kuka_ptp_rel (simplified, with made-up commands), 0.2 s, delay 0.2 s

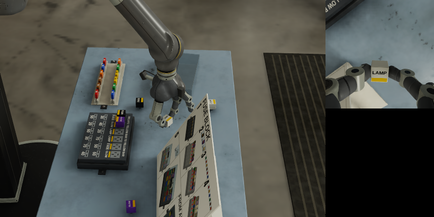R joints 38 70 10 67 -26 51 -87, 633 -361 947, 1 0 -100, 66 76 0, 21, tips 0 -24 175, 30 98 175, 0 21 177, -30 95 176. Torso joints 996. Camera 574 -1607 2027, 3 77 -64, 100 -4 0

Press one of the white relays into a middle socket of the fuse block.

PTP_REL {A1 0.34, A2 -2.67, A3 -1.55, A4 4.44, A5 2.45, A6 -2.21, A7 6.77}
GRIP(6.6)
